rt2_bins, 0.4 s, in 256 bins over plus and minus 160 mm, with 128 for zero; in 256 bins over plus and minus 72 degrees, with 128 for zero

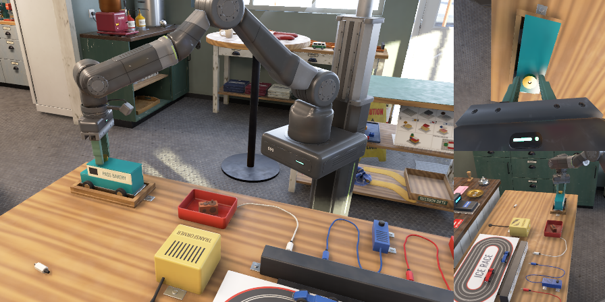R 716 -207 106, 0 0 -100, 69 73 0, 36. Base. Camera 1031 675 547, -59 -68 -43, -76 65 2

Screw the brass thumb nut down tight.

0 128 128 128 128 128 128 208 128 128 128
